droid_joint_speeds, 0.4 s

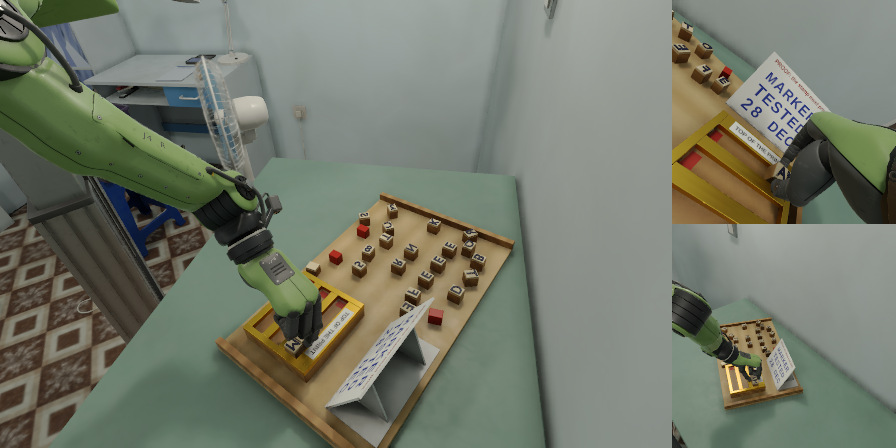R joints -56 64 97 -57 119, 142 -594 879, -14 -15 -98, 31 -95 10, 8, tips 15 31 124, 16 62 126, 7 45 62, -10 43 55. Torso joints 862. Base. Camera 46 -919 1361, 37 67 -64, 84 -54 -8

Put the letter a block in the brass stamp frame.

[0.05, -0.04, -0.03, -0.01, -0.08, 0.91, -0.003, -0.043, 0.014, -0.007, 0.047, 0.015, 0.000, 0.000, 0.000, 0.000, 0.000, 0.000, 0.000, 0.000, 0.000, 0.000]
